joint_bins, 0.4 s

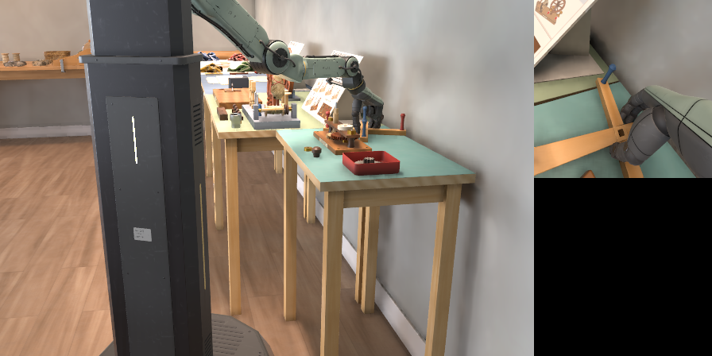R joints 36 44 44 -4 -51 8, 714 -443 820, 0 1 -100, 75 -66 0, 48, tips 20 22 148, 30 89 149, 9 90 150, -13 51 67. Torso joints 650. Base. Camera -1243 -601 1216, 92 25 -29, 26 -97 -1

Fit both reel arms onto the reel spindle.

129 125 145 132 114 122 75 128 128 128 128 128 128 128 128 128 128 128 128 128 128 128 128
